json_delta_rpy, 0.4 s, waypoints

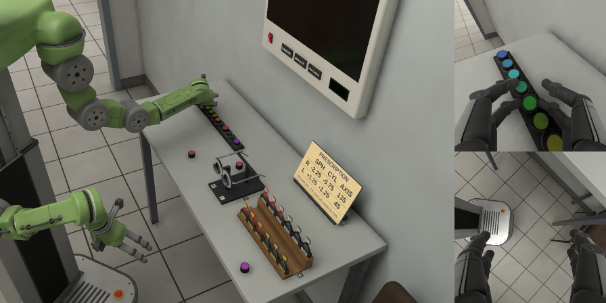R 384 -41 105, 4 31 -95, 99 12 9, 126, tips 18 -74 147, 18 74 147, -18 74 147, -18 -74 147. L 201 824 40, -26 70 -67, 94 35 0, 36, tips 18 26 146, 18 -26 146, -18 -21 144, -18 21 144. Base. Camera 945 -613 1100, -31 70 -64, 91 42 3

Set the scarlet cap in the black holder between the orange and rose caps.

{"right": {"position": {"x": 0.2, "y": 0.0, "z": 0.0}}, "left": {"position": {"x": 1.4, "y": -3.2, "z": 22.4}, "rotation": {"roll": -0.1, "pitch": 0.1, "yaw": -0.8}, "thumb": {"thumb_x": 0.0, "thumb_y": 0.1, "thumb_z": 0.0}, "index": {"index_x": 0.0, "index_y": -0.1, "index_z": -0.1}, "middle": {"middle_x": 0.0, "middle_y": -4.7, "middle_z": 2.1}, "ring": {"ring_x": 0.0, "ring_y": 4.6, "ring_z": 2.4}}, "base": {"forward": -0.2, "left": 0.0, "turn_left": 0.0}}
